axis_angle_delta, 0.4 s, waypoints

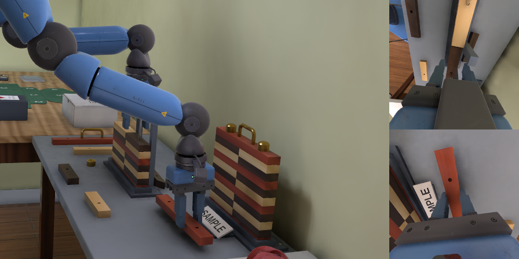R 554 -393 38, 6 0 -100, -100 -4 -6, 30. L 528 -40 168, 1 0 -100, 100 1 1, 44. Base. Camera 85 -1489 520, 38 90 -23, 93 -37 9

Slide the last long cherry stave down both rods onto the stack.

right position: 1.0 3.6 5.2; rotation: 0.23 0.08 -0.97 3.2; gripper: 0.0
left position: -0.1 1.2 5.2; rotation: 0.06 0.20 -0.98 2.8
base: 0.0 0.0 0.0
